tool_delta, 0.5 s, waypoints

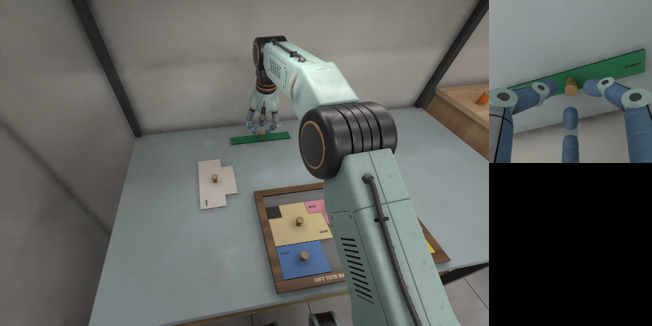R 58 470 601, -2 100 8, -79 -6 60, 33, tips 0 -24 147, 21 12 147, -21 12 147. Base. Camera 528, 0 73 68, 100 0 0

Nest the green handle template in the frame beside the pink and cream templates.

R495507503504503502499t500500500i500500500m500500500 B500501500
